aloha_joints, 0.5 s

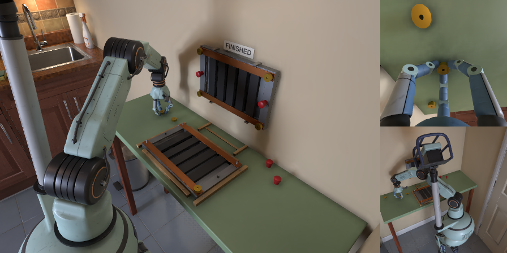R joints -39 44 71 -6 58 -95, 462 393 17, 0 1 -100, -74 67 0, 21, tips 0 -19 146, 16 9 147, -16 9 147. Torso joints 252. Base. Camera -67 -503 677, 50 63 -59, 78 -63 -2
[-0.685, 0.775, 1.232, -0.112, 1.010, -1.663, 0.15, 0.000, -0.019, 0.146, 0.016, 0.009, 0.147, -0.016, 0.009, 0.147, 0.252, 0.000, 0.000, 0.000]

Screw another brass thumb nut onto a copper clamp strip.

[-0.668, 0.682, 1.269, -0.105, 1.064, -1.787, 0.04, 0.000, -0.008, 0.142, 0.001, 0.001, 0.139, -0.001, 0.000, 0.139, 0.252, 0.000, 0.000, 0.000]
